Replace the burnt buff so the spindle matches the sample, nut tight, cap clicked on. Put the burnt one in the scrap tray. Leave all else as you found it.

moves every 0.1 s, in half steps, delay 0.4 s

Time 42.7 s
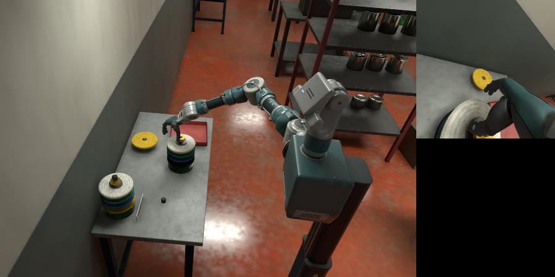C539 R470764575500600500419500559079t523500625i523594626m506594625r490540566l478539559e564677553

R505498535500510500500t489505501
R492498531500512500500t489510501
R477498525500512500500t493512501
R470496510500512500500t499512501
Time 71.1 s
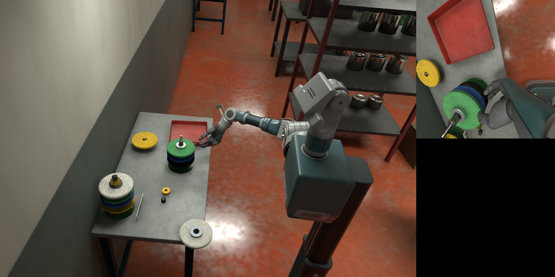C539 R507776583416528454514594530040t515529624i521585625m504582625r490540566l479539560e606721543

hold
hold
hold
hold
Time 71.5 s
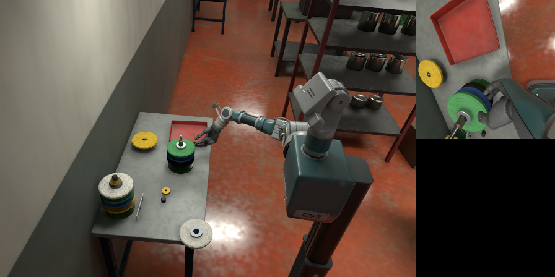C539 R503776583416528454515594530040t515529624i521585625m504582625r490540566l479539560e602722543

R503496497
hold
R503496497
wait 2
R492500493
R482502486497500501500
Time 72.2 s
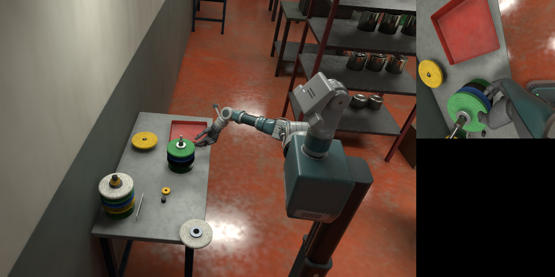C539 R503776583416528454515594530040t515529624i521585625m504582625r490540566l479539560e602722543

R478500485
R482500486500500500500
R484498487
R486496488
R484492487i500500501
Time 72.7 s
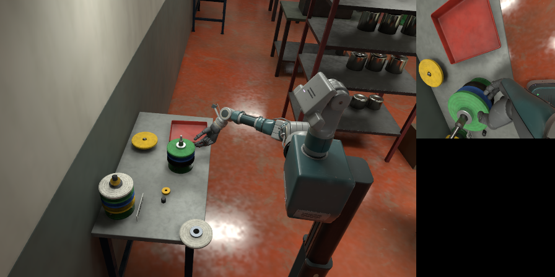C539 R501776582416527454514594530040t515529624i521585625m504582625r490540566l479539560e601722543

R486492488i500499501
R493494491m501499501
Rm501499501
Rm501498501
